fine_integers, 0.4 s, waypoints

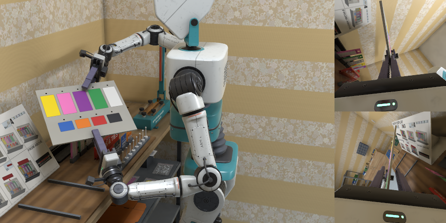R 483 81 1132, 2 92 -39, 32 -38 -87, 40. L 379 249 1023, 55 -67 50, -32 38 87, 6. Base. Camera -162 1564 1623, 19 -92 -34, -98 -21 1
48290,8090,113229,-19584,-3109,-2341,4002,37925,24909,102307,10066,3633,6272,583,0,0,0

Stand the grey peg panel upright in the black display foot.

48323,8577,112994,-19667,-3045,-2261,4002,37885,24892,102452,10014,3567,6334,0,-1,-2,-4
